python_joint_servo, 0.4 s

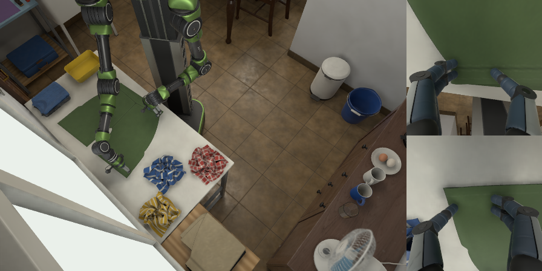R joints -6 31 51 38 -65 108, 668 -93 263, 0 0 -100, -39 -92 0, 60, tips 0 -39 146, 12 38 147, -12 38 147. L joints -39 -17 111 39 -85 103, 262 -14 266, 0 1 -100, -44 -90 -1, 59, tips 0 39 146, 12 -38 147, -12 -38 147. Torso joints 707. Base. Camera 1081 519 1827, -41 -10 -91, -18 98 -3
right.servo_j([-0.112, 0.547, 0.884, 0.664, -1.136, 1.885])
right.gripper.move(0.060)
right.move_thumb(0.000, -0.039, 0.146)
right.move_index(0.012, 0.038, 0.147)
right.move_middle(-0.012, 0.038, 0.147)
left.servo_j([-0.687, -0.295, 1.938, 0.672, -1.476, 1.798])
left.gripper.move(0.059)
left.move_thumb(0.000, 0.039, 0.146)
left.move_index(0.012, -0.038, 0.147)
left.move_middle(-0.012, -0.038, 0.147)
torso.move(0.707)
base.move(0.000, 0.000, 0.000)

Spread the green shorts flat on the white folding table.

right.servo_j([-0.112, 0.556, 0.852, 0.671, -1.117, 1.869])
left.servo_j([-0.684, -0.293, 1.917, 0.674, -1.464, 1.785])
left.gripper.move(0.060)
left.move_index(0.012, -0.039, 0.147)
